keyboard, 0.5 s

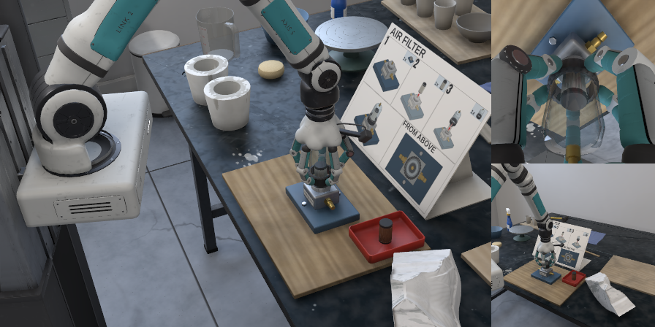R 90 915 1186, 0 100 0, -99 0 -17, 50, tips 0 -33 146, 32 -10 146, 20 27 146, -20 27 146, -31 -10 146. Camera 1825, -5 59 80, 100 8 0

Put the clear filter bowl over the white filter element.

> f12 x15
